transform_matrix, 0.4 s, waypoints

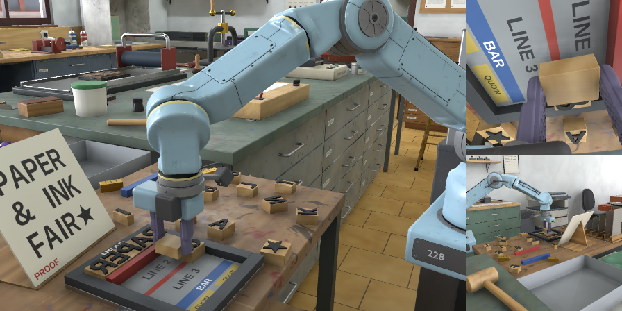R 615 -309 53, -1 0 -100, 18 -98 0, 41. Base. Camera 1044 132 388, -74 -60 -30, -63 78 0
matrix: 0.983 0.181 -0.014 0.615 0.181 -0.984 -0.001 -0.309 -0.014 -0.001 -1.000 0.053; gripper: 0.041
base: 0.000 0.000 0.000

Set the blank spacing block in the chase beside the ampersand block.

matrix: 0.984 0.180 -0.013 0.614 0.180 -0.984 -0.001 -0.309 -0.013 -0.001 -1.000 0.042; gripper: 0.035
